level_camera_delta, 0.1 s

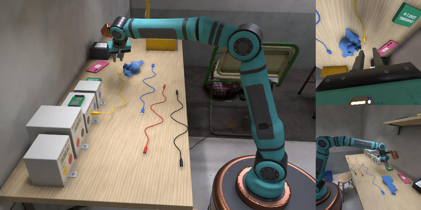R -204 563 1289, -18 87 46, -93 0 -36, 25. Camera 675, 1 55 83, 100 -1 0

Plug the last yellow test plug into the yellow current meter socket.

R500544531501520500500
